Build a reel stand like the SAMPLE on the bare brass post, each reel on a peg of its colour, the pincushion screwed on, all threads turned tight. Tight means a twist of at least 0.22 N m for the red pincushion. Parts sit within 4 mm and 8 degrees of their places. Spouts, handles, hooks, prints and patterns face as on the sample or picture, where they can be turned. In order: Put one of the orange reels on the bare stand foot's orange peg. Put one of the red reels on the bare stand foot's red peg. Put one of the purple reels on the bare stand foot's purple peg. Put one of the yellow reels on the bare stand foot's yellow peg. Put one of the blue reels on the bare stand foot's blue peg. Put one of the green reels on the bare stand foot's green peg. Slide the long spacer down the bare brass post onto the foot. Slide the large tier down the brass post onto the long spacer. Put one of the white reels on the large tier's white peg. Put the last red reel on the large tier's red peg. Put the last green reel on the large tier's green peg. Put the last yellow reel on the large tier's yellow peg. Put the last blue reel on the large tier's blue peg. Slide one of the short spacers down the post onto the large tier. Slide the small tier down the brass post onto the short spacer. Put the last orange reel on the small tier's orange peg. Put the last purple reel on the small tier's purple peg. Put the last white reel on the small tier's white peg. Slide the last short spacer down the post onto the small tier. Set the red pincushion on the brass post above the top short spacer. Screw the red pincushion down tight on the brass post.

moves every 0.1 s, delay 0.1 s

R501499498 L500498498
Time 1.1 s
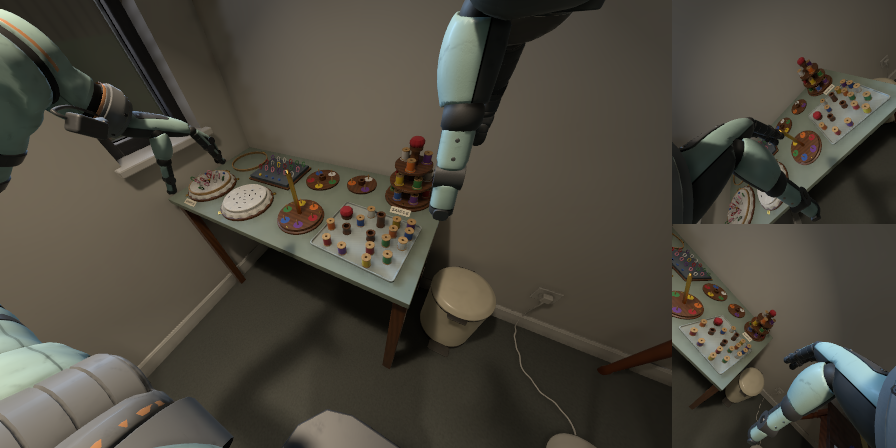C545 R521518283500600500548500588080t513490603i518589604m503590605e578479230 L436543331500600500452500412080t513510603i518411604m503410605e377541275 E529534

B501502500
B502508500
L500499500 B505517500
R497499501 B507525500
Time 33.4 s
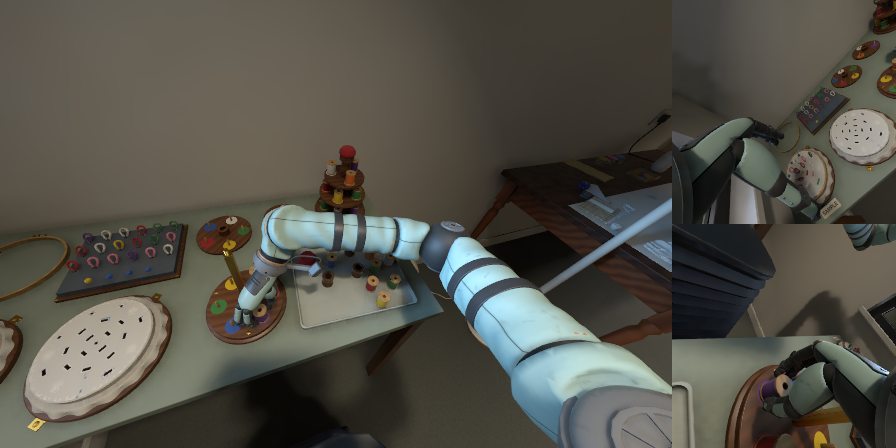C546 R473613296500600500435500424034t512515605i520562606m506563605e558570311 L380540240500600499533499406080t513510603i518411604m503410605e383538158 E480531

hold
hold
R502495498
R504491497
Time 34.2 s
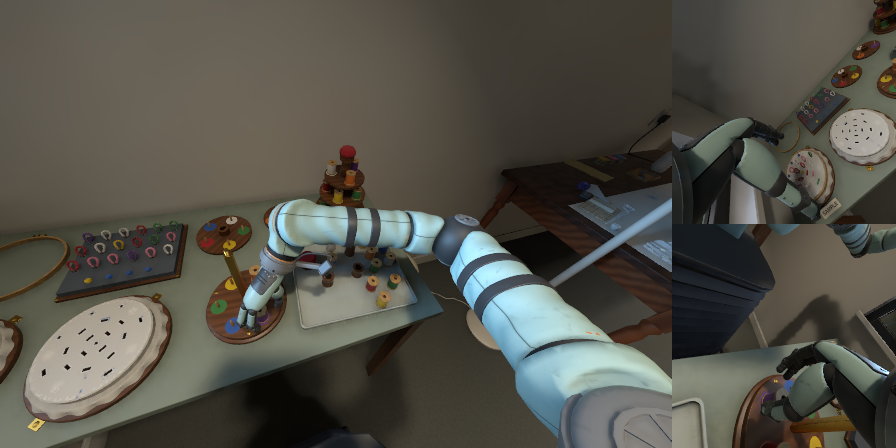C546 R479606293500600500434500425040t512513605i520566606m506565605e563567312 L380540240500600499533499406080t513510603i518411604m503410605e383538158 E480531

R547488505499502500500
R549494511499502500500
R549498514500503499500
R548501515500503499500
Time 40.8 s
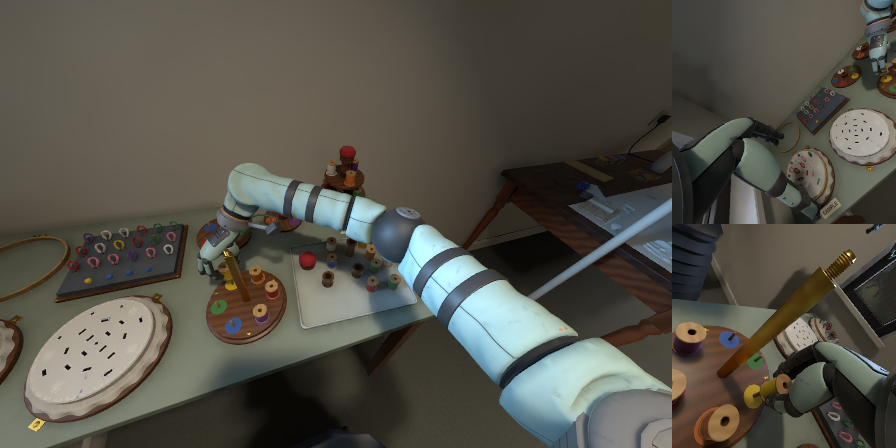C545 R450605315500600500426500433019t512523604i520553605m505555605e535563309 L380540240500600499533499406080t513510603i518411604m503410605e383538158 E480531

hold
Rt500517495
R503499498
R504501497
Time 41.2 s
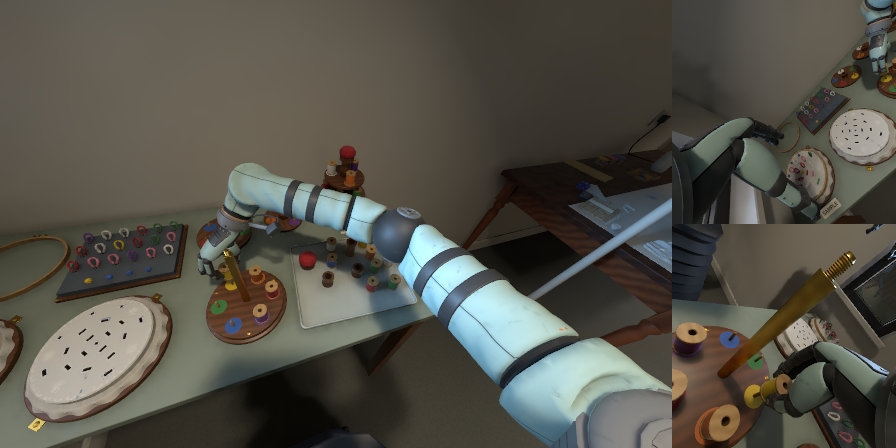C545 R450605315500600500426500433019t512523604i520553605m505555605e535563309 L380541240500600499533499406080t513510603i518411604m503410605e383538158 E480531

R503503497499500500500e499499500
R501504499e497499499
R501503500e497502499
R501504499
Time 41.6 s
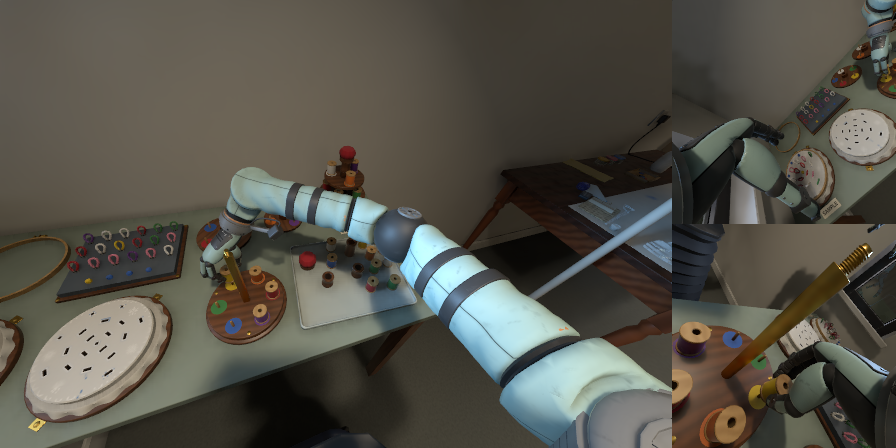C545 R451608315500600499426499433019t511523604i520553605m505555605e536563310 L380541240500600499533499406080t513510603i518411604m503410605e383538158 E480531

R501504499
R501504499
R502504499
R502504499
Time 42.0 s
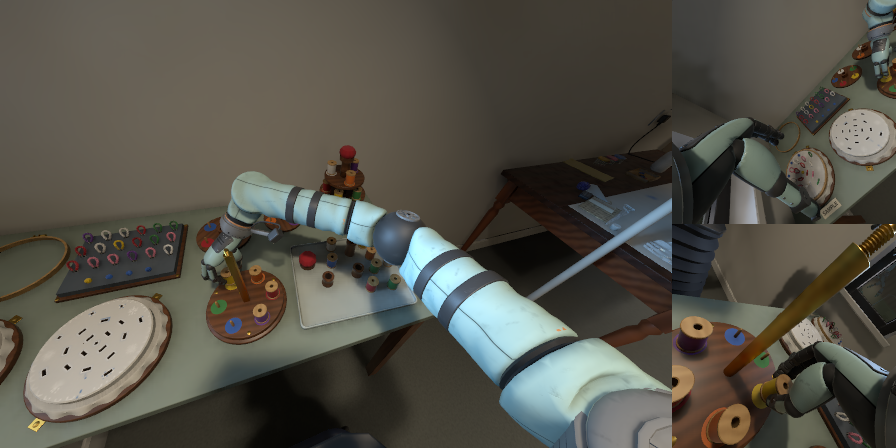C546 R451610315500600499426499433019t511523604i520553605m505555605e535564309 L380540240500600499533499406080t513510603i518411604m503410605e383538158 E480531

R501504499
R501504499t501511497i499495499m500495498
R501504500t500503500i500499500m500499500
R501503500t500499500i500501500m500501500
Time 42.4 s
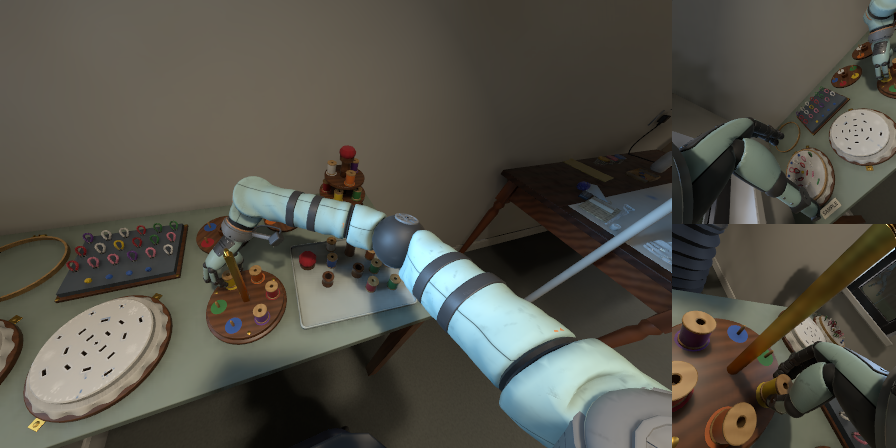C546 R451613315500600499426499433020t511522605i520554606m505556606e535566309 L380540240500600499533499406080t513510603i518411604m503410605e383538158 E480531

Rt500499500i500501500m500501500
Rt500498500i500502500m500502500
Rt500498500i500502500m500502500
Rt501494500i500508500m500506500
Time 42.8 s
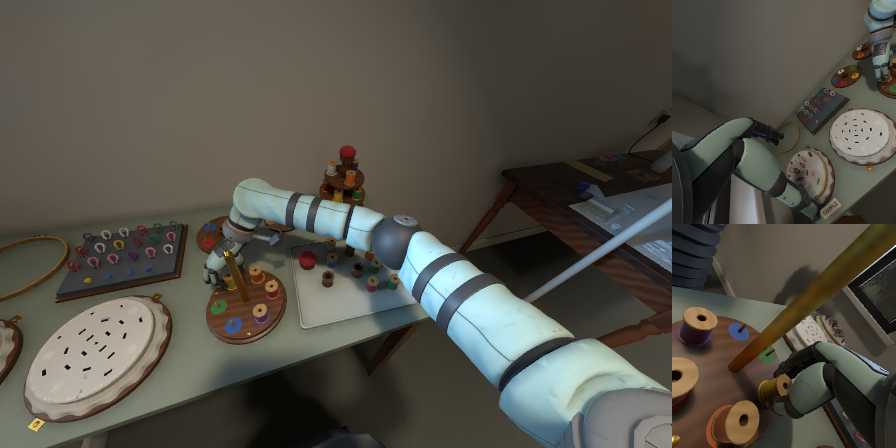C546 R451613315500600499426499433024t511520605i520556606m505558606e535566308 L380540240500600499533499406080t513510603i518411604m503410605e383538158 E480531

Rt501493500i500510500m500508500
hold
Rt501497500
hold
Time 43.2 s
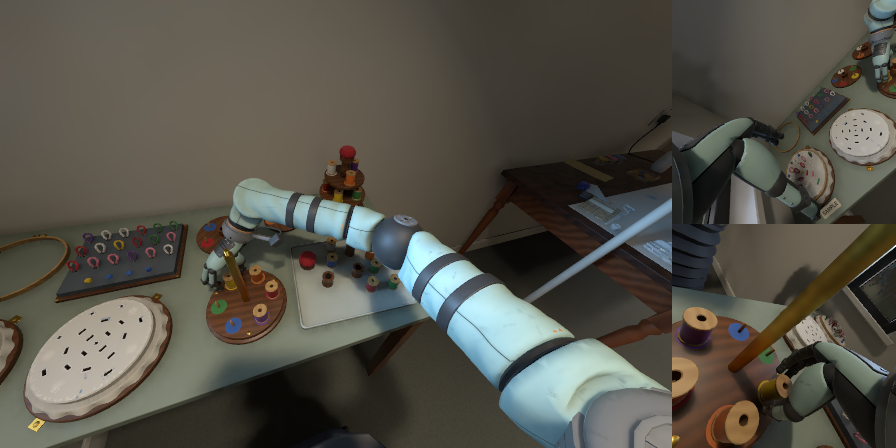C546 R451613315500600499426499433039t512513605i520566606m505566606e535566308 L380540240500600499533499406080t513510603i518411604m503410605e383538158 E480531

R502497499
R502493499
R503486500500499500500
R506478502
R514475506500498500500
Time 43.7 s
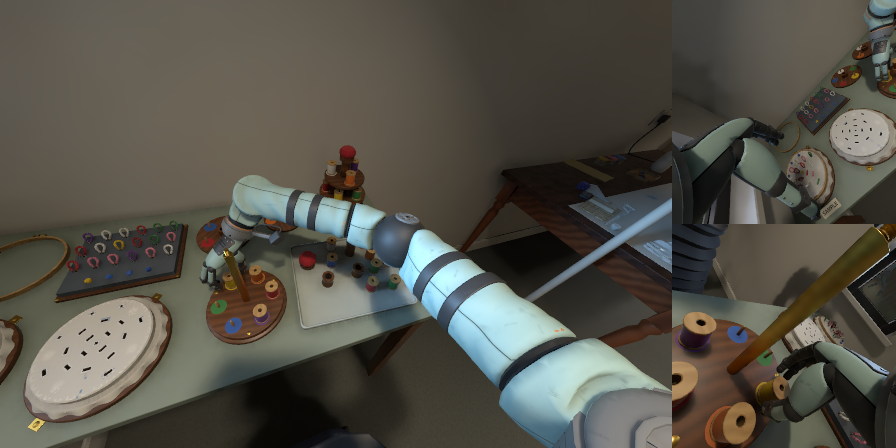C546 R451611315500600500426500433040t512513605i520566606m505566606e536565309 L380540240500600499533499406080t513510603i518411604m503410605e383538158 E480531

R528480513
R540487518500497500500
R548493519500496500500
R552497519500496500500
